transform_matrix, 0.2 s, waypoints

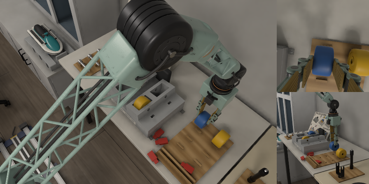R 847 -163 115, 0 -1 -100, 0 -100 1, 50. Camera 230 -343 1092, 39 41 -82, 75 -66 2
matrix: 1.000 -0.004 0.003 0.847 -0.004 -1.000 -0.006 -0.163 0.003 0.006 -1.000 0.115; gripper: 0.050

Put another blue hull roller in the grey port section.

matrix: 1.000 0.006 -0.017 0.840 0.005 -0.999 -0.039 -0.125 -0.017 0.039 -0.999 0.155; gripper: 0.039
